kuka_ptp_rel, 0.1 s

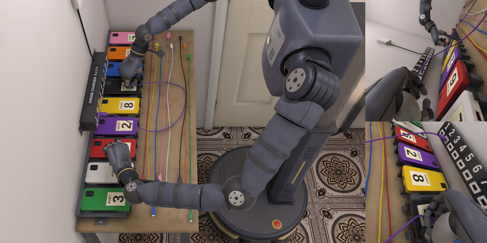R joints 53 37 -74 73 79 -40 -24, 597 -157 32, 0 0 -100, 62 79 0, 0, tips 17 43 106, 19 52 108, 7 45 63, -10 43 56, -22 42 51. L joints 31 35 -39 61 136 -48 -135, 632 195 80, 64 -42 -64, 2 85 -53, 1, tips 17 -35 106, 18 -58 108, 6 -43 74, -10 -40 66, -21 -39 59. Torso joints 821. Base. Camera 368 805 1144, 2 -58 -82, -100 -3 0

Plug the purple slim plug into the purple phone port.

R: PTP_REL {A1 0.01, A2 -0.05, A3 0.01, A4 -0.11, A5 0.07, A6 -0.01, A7 -0.09}
R: SET_thumb({thumb_x -1.0, thumb_y -5.0, thumb_z 3.0})
R: SET_index({index_x -0.3, index_y 5.0, index_z 2.0})
R: SET_middle({middle_x 0.0, middle_y 0.2, middle_z 2.3})
R: SET_ring({ring_x 0.1, ring_y -1.3, ring_z 2.2})
L: PTP_REL {A1 0.05, A2 -0.05, A3 -0.01, A4 -0.11, A5 -0.01, A6 -0.04, A7 -0.01}
L: GRIP(0.4)
